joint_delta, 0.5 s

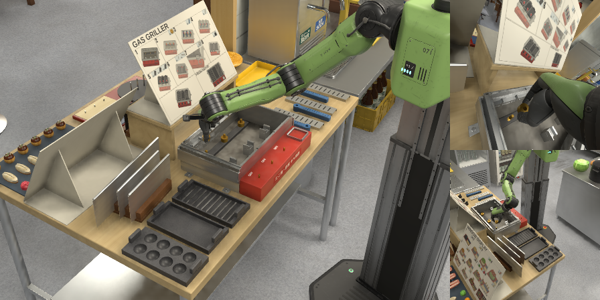R joints 12 40 78 -109 108, 378 -550 947, -5 -6 -100, -55 -83 8, 9, tips 15 30 124, 15 64 125, 7 45 63, -10 43 56. Torso joints 853. Base. Camera 1318 616 2008, -53 -60 -60, -75 66 0

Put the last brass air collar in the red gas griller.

R501484438568509491t502520494i503481493m500500500r500500500 B500500500
